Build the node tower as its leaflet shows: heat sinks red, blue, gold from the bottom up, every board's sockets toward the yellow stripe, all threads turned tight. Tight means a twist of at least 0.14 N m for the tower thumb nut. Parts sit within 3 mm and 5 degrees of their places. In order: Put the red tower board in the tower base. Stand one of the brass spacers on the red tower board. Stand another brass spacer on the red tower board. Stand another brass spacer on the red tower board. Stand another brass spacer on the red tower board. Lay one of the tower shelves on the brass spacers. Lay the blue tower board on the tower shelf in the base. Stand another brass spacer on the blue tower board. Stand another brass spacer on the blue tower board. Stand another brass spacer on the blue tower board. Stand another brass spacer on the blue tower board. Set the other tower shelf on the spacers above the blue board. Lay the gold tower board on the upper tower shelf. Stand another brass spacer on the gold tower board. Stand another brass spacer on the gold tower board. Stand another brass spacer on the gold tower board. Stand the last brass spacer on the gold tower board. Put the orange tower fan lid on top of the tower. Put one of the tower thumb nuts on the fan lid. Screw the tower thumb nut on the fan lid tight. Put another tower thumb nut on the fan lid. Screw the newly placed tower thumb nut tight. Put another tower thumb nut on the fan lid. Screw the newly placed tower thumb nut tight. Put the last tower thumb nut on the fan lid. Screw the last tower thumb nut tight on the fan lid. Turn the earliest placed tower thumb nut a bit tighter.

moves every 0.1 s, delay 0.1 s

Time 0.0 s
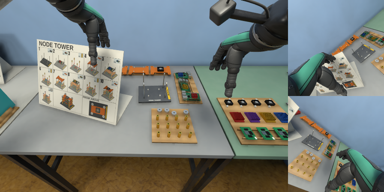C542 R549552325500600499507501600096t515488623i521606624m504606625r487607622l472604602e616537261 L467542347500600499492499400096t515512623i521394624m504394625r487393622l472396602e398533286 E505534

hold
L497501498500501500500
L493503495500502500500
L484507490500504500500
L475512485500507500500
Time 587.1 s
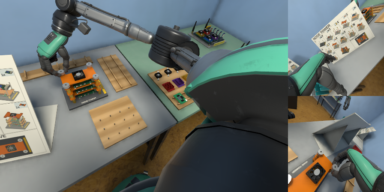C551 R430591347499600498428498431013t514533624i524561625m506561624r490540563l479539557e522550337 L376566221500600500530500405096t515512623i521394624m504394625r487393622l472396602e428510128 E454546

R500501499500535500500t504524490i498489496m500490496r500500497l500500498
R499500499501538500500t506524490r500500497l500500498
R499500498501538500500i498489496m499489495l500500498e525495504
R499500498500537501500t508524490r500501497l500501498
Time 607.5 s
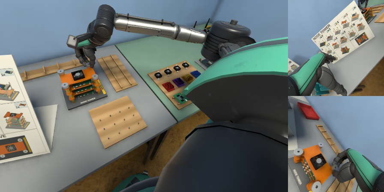C551 R452591359499600500416499554012t512533623i524559624m505561625r490541557l478540552e559543338 L376566221500600500530500405096t515512623i521394624m504394625r487393622l472396602e428510128 E454546

R498500499500519500500t506521492m500489495r500502499l500501499
R497500499500524500500
R497500499500524500500t508520493i498495498m499489495
R498500500500515500500
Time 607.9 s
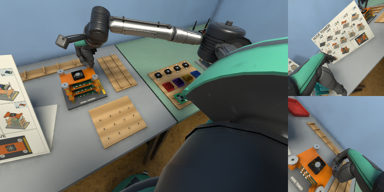C551 R452591359499600501431499572011t510533623i524557624m506562625r490543556l478542551e555545338 L376566221500600500530500404096t515512623i521394624m504394625r487393622l472396602e427510128 E454546

Rt511520493i498497498
R499500500500501500500
Rt512521493
Rt512522492i499495499m500488495
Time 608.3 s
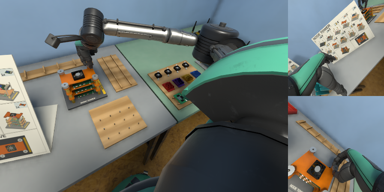C551 R452591359499600501441498581012t510533623i523558624m506562625r490543556l478542551e553546339 L376566221500600500530500404096t515512623i521394624m504394625r487393622l472396602e428510128 E454546

R499500500500502500500t512524491i499494498m499487494
R498500500500512500500
R497500500499522499500t511523491
R497500500499527499500
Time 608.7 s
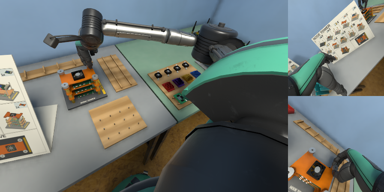C551 R452591359499600502447498585012t512533623i523558624m505562625r490543556l478542551e551546339 L376566221500600500530500405096t515512623i521394624m504394625r487393622l472396602e427510128 E454546

R497500500500526500500e475503502
R497500500500517500500
R498500499500507500500
hold
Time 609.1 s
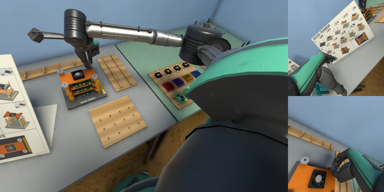C551 R451590359500600501478499598012t514533624i523558624m505561625r490543556l478542551e543548339 L376566221500600500530500404096t515512623i521394624m504394625r487393622l472396602e428510128 E454546

hold
hold
hold
R497499500t504518494i499494498m501491496
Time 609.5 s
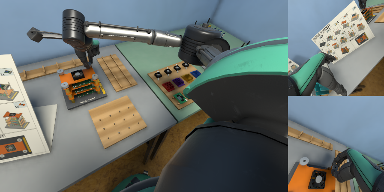C551 R452590359500600502480498598012t516533623i523559624m505561625r490543556l478542551e543548339 L376566221500600500530500404096t515512623i521394624m504394625r487393622l472396602e428510128 E454546

R497497500t501506499i500498500m500497499
R498496499t500499500i500501500m500501500
R498495499i500502500
R498493499t501499500i500502500m500501500
R499492499t501499499i500503500m500501499
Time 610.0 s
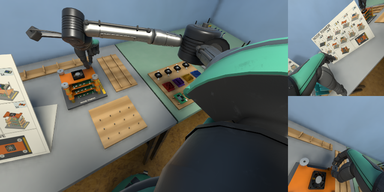C551 R451589359500600502480498598016t515531624i523560624m505564625r490543556l478542551e543547339 L376566221500600500530500404096t515512623i521394624m504394625r487393622l472396602e428510128 E454546

R501492500t500494499i500506500m500505499r500499501l500499501
R501492500t500493500i500507500m501505500r500497503
R500491500i500506501m501504501r500498506l501498505
R500491499m501502501r500499504l501499504
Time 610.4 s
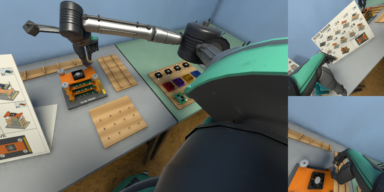C551 R451586359500600502479498598025t515526623i523566624m505568624r490541557l478541552e542547340 L376566221500600500530500404096t515512623i521394624m504394625r487393622l472396602e428510128 E454546

R500491500t500499501i500502501r500500503
R500491500r500500502l501499503
R500494500
Rr500500502l500499503
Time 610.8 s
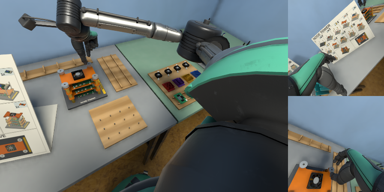C551 R451583359500600502479498598031t515524624i524569625m506569625r490540562l479540555e542545340 L376566221500600500530500404096t515512623i521394624m504394625r487393622l472396602e428510128 E454546

Rr500500502
Rr500500502
R501499500r500500502l500501501
R504496499
R509493499
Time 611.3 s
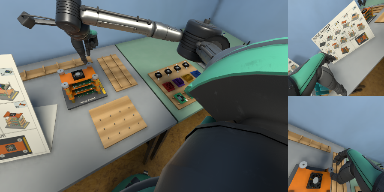C551 R451582359500600501479499598031t515524625i524570625m506570625r490540565l479539559e542545340 L376566221500600500530500404096t515512623i521394624m504394625r487393622l472396602e428510128 E454546

R518487498
R526480497
R533474497
R537472496
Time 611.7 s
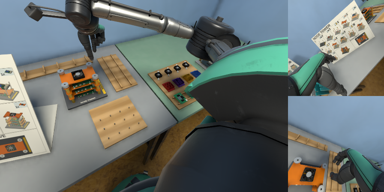C551 R460575358499600502479498598031t515524625i524570625m506570625r490540566l479539560e548543340 L376566221501600500530500404096t515512623i521394624m504394625r487393622l472396602e428510128 E454546

R538471496
R538471496
R535473496
R529477496
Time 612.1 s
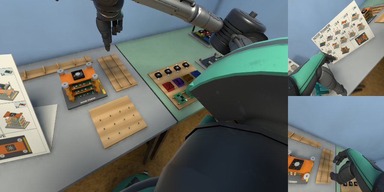C551 R474564357499600502479498598031t515524625i524570625m506570625r490540566l479539560e563537337 L376566221501600500530500404096t515512623i521394624m504394625r487393622l472396602e428510128 E454546

R521483498
R513490499
R506496499
R501499500
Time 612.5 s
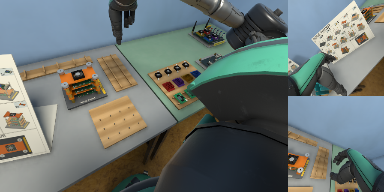C551 R484557356500600502479498598031t515524625i524570625m506570625r490540566l479539560e572533334 L376566221500600500530500404096t515512623i521394624m504394625r487393622l472396602e428510128 E454546

hold
hold
hold
hold
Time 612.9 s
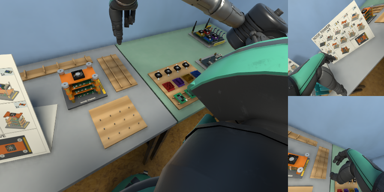C551 R484557356500600501479499598031t515524625i524570625m506570625r490540566l479539560e572533334 L376566221500600500530500404096t515512623i521394624m504394625r487393622l472396602e428510128 E454546

hold
hold
hold
hold
